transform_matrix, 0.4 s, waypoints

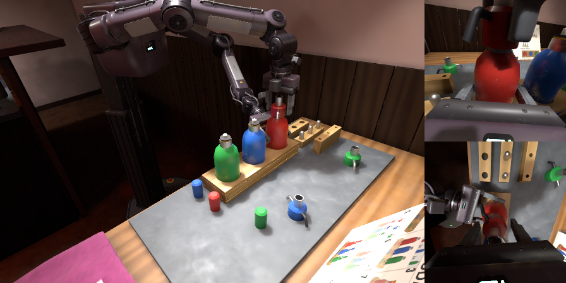R 662 -101 209, 0 1 -100, 93 -38 0, 68. L 665 -107 103, 66 -72 -21, -74 -67 0, 78. Base. Camera 744 -907 585, -34 78 -53, 93 35 -8
right matrix: 0.378 0.926 0.003 0.662 0.926 -0.378 0.007 -0.101 0.007 0.000 -1.000 0.209; gripper: 0.068
left matrix: 0.138 -0.741 0.657 0.665 -0.155 -0.672 -0.724 -0.107 0.978 -0.002 -0.208 0.103; gripper: 0.078
base: 0.000 0.000 0.000

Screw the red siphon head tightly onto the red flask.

right matrix: 0.378 0.926 0.001 0.663 0.926 -0.378 0.005 -0.102 0.005 -0.001 -1.000 0.209; gripper: 0.043
left matrix: 0.139 -0.741 0.657 0.665 -0.156 -0.671 -0.725 -0.107 0.978 -0.002 -0.208 0.104; gripper: 0.062
